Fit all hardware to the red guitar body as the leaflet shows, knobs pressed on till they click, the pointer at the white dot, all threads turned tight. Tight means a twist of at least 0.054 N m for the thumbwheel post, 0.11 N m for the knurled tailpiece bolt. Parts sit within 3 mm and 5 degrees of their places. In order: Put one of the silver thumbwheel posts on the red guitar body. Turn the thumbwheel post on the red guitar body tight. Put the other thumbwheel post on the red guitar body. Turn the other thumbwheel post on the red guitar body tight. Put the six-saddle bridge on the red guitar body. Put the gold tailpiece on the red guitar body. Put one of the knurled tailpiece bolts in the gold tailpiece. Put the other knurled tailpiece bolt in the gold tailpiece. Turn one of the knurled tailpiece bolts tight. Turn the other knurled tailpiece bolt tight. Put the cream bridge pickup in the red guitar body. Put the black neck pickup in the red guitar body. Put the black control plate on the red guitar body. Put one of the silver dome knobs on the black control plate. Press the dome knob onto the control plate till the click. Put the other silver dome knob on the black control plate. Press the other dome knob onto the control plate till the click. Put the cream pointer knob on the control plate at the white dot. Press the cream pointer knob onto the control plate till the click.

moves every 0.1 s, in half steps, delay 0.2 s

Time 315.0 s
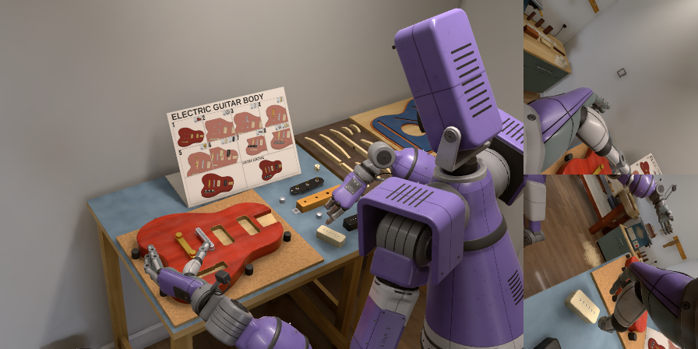C535 R571772584468592524441500419031t515515624i515578625m506544574r490540566e668745580 L472718485495500600599488505096t515512623i521394624m504394625r487393622e564752427

R500526500500502502500
R500518500
R500506500500500500500
hold
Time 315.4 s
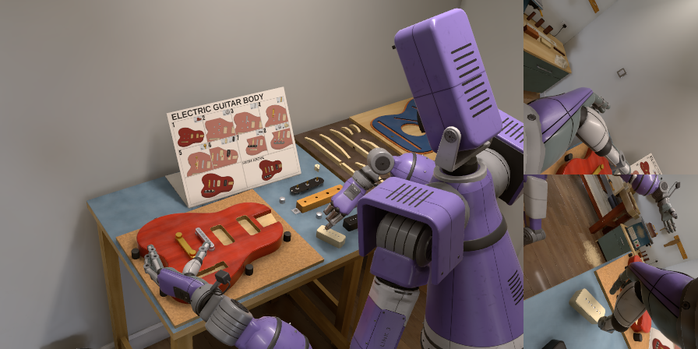C535 R571778584468592524440500420031t515515624i515578625m506544574r490540566e669746578 L472718485495500600599488505096t515512623i521394624m504394625r487393622e564752427

hold
hold
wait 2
R500524502
R498546502500498500500
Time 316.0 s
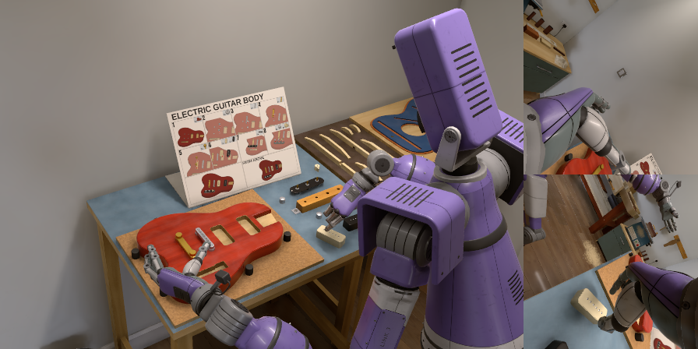C535 R571778584468592524440500420031t515515624i515578625m506544574r490540566e669746578 L472718485495500600599488505096t515512623i521394624m504394625r487393622e564752427

R498546500
R500536498
R500522498
hold
